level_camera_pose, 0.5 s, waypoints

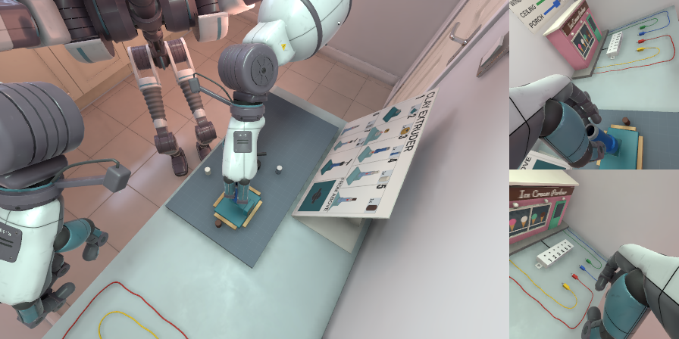R -247 430 37, 0 100 0, -38 0 -93, 18, tips 24 32 134, 26 85 135, 8 54 93. L -10 518 242, -1 100 1, -5 -1 100, 30, tips 21 -32 153, 33 -83 154, 9 -83 154. Camera 689, 5 88 47, 100 -6 0
R438607259500600500462500407018t500500500i500500500m500500500 L497629311499600501495499600030t500500500i500500500m500500500

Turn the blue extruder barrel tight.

R438608259500600500462500407018i499500500 L497630310500600500413500549031t500501500
